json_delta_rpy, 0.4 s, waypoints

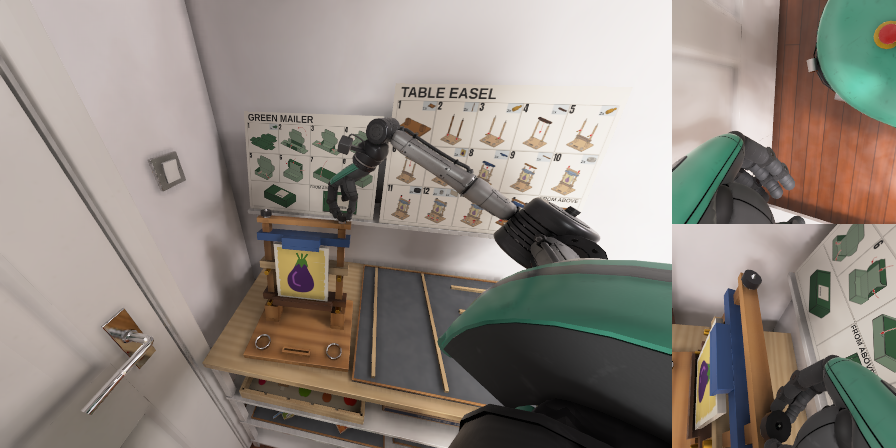R 483 -371 1162, -21 10 -97, 96 19 -19, 21, tips 14 28 124, 24 65 125, 6 64 124, -10 41 58, -21 40 52. L 4 360 482, -68 16 -72, -73 -9 67, 25, tips 15 -27 124, 21 -67 126, 4 -66 125, -12 -68 122, -27 -70 109. Base. Head -36 31. Camera 82 -53 1451, 68 -50 -53, -59 -81 1

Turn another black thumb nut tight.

{"right": {"position": {"x": 0.9, "y": -0.1, "z": 0.8}, "rotation": {"roll": -7.6, "pitch": 2.5, "yaw": -46.5}, "grip": 0.07, "thumb": {"thumb_x": 2.5, "thumb_y": 19.2, "thumb_z": -6.1}, "index": {"index_x": -1.6, "index_y": -10.4, "index_z": -2.9}, "middle": {"middle_x": -0.3, "middle_y": -7.4, "middle_z": -2.8}, "ring": {"ring_x": -1.0, "ring_y": 1.0, "ring_z": -1.0}, "little": {"little_x": 0.3, "little_y": 0.2, "little_z": -0.1}}, "left": {"position": {"x": 0.1, "y": 0.0, "z": 0.1}, "thumb": {"thumb_x": 0.1, "thumb_y": 0.2, "thumb_z": 0.0}, "index": {"index_x": 0.0, "index_y": 0.1, "index_z": -0.8}, "middle": {"middle_x": 0.0, "middle_y": 0.7, "middle_z": 0.1}, "little": {"little_x": 0.0, "little_y": -0.6, "little_z": 0.2}}, "head": {"pan": 0.1, "tilt": 0.0}}
